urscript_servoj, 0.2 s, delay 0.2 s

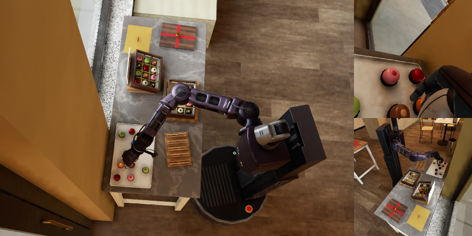R joints 82 36 -96 82 72 -44 23, 608 -100 865, -1 0 -100, 86 50 0, 22, tips 12 16 105, 12 63 105, 6 37 62, -8 34 56, -18 33 50. Torso joints 626. Base. Camera 610 319 2683, -14 -32 -94, -98 20 8
servoj([1.4372, 0.6353, -1.6783, 1.4270, 1.2495, -0.7634, 0.4001])
rq_move(185)
set_thumb([0.012, 0.016, 0.105])
set_index([0.012, 0.063, 0.105])
set_middle([0.006, 0.037, 0.062])
set_ring([-0.008, 0.034, 0.056])
set_little([-0.018, 0.033, 0.050])
set_torso([0.626])
set_base([0.000, 0.000, 0.0000])

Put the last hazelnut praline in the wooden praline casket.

servoj([1.4044, 0.6287, -1.6818, 1.4117, 1.2240, -0.7356, 0.4044])
rq_move(223)
set_thumb([0.013, 0.024, 0.105])
set_index([0.012, 0.056, 0.105])
set_middle([0.006, 0.037, 0.063])
set_base([0.000, 0.000, -0.0001])
